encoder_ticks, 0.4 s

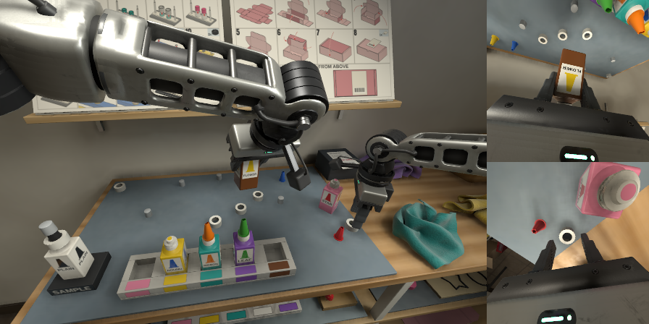R joints 104 61 -118 92 -84 74 -32, 460 -358 52, 0 0 -100, 87 -49 0, 49. L joints 120 -6 -106 84 -94 86 -80, 481 -64 227, 57 21 -79, -23 97 9, 41. Torso joints 416. Base. Camera 129 -12 451, 84 -11 -53, -13 -99 0
3231,2743,701,3099,1097,2886,1687,49,3412,1977,844,3009,977,3030,1133,41,416,0,0,2048

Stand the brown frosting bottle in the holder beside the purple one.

3232,2743,701,3101,1095,2886,1689,49,3462,1922,943,3030,1043,3069,1103,38,416,0,0,2048
